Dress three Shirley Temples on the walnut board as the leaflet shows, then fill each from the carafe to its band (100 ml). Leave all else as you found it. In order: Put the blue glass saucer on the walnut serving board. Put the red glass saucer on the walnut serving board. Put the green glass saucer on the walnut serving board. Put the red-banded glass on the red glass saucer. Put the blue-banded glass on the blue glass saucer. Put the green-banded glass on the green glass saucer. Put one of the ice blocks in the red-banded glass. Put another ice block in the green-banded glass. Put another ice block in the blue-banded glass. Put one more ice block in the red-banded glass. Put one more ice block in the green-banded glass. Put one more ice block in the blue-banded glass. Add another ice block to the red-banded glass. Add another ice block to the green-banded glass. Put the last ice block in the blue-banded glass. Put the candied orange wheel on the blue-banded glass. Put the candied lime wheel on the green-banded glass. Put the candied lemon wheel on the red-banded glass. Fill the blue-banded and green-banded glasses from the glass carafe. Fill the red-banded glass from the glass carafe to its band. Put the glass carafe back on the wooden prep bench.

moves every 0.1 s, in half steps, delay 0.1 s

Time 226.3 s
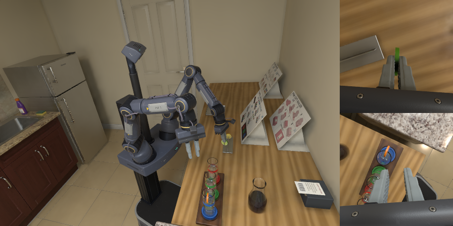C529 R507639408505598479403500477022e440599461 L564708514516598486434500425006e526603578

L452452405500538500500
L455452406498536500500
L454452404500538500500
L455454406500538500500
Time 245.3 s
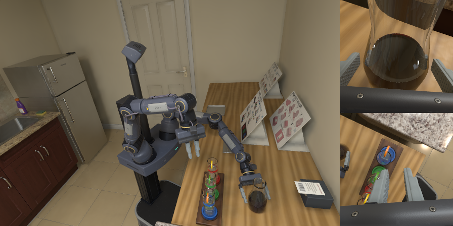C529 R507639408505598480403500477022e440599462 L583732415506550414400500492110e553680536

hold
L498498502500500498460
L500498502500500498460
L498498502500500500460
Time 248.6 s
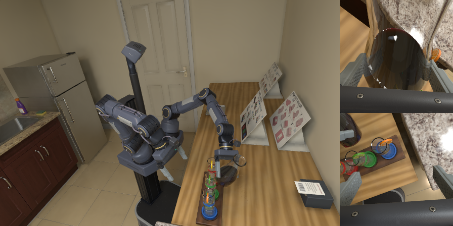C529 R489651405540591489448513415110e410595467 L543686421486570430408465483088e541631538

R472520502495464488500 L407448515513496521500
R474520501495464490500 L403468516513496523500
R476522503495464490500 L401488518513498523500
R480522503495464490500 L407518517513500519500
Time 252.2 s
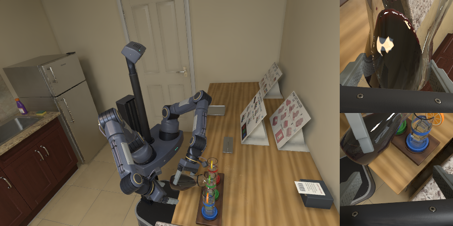C529 R475688406555576535553500415110e416604448 L488703429451574454437434460088e534632528

L504496502502500508500
L504494502502500506500
L502492502502500506500
L498488504502500506500
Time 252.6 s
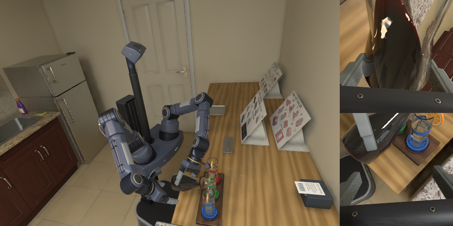C529 R475688406555576535553500415110e416604448 L489703428447573457440432458088e535635527

L498486504502500506500
L498484504502500506500
L498486504504500508500
L498488506
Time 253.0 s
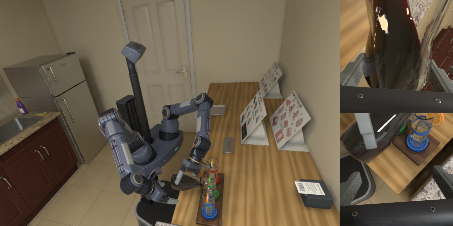C529 R475688406555576535553500415110e416604448 L489701428444572458443430456088e535636527

L498488504502498506500
L498488504
L500490504502500504500
L500490504
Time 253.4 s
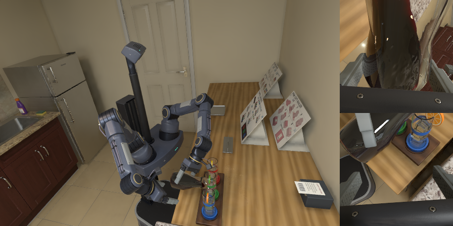C529 R475688406555576535553500415110e416604448 L488700429442571460446429454088e536636527

L500490502500500504500
L498492504500500504500
L500492504
L498492504500500502500
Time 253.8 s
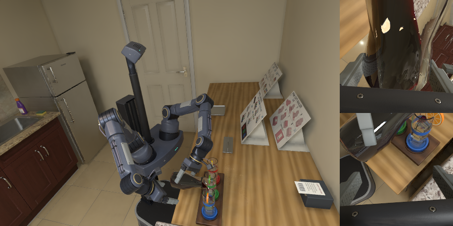C529 R475688406555576535553500415110e416604448 L488699429440570461448429453088e536637527

hold
L500492504500500502500
hold
hold
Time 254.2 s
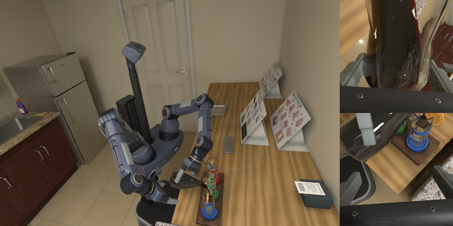C529 R475688406555576535553500415110e416604448 L488699429439569461449428453088e536637526

L500494504500500502500
hold
L500492502
L498492502500500500500
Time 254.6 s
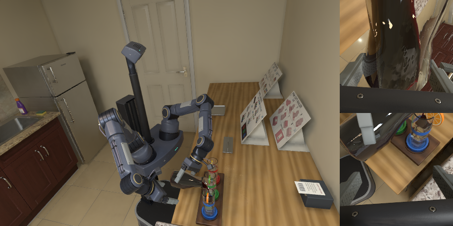C529 R475688406555576535553500415110e416604448 L488699429438569462449428453088e536638526

hold
L500494504500500502500
hold
L500494504500500502500
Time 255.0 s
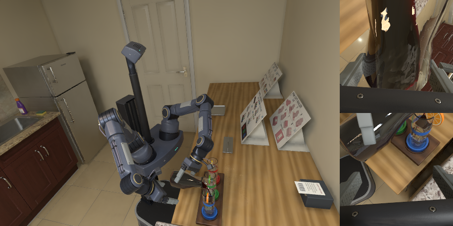C529 R475688406555576535553500415110e416604448 L488698429438569462450428452088e536638526

hold
L500492504
L500492504500500500500
L500492504500500502500
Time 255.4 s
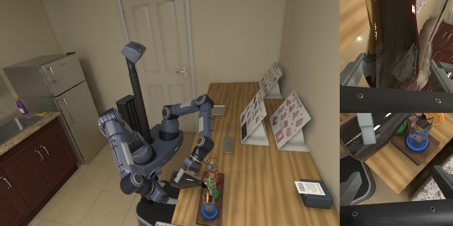C529 R475688406555576535553500415110e416604448 L488698429437568462450428452088e536638526

hold
hold
L500494504500500500500
hold
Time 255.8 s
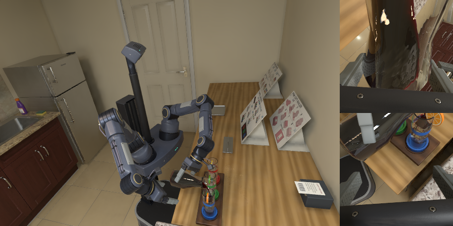C529 R475688406555576535553500415110e416604448 L488698429437568463451428452088e536638526

L500492504500500502500
hold
hold
hold
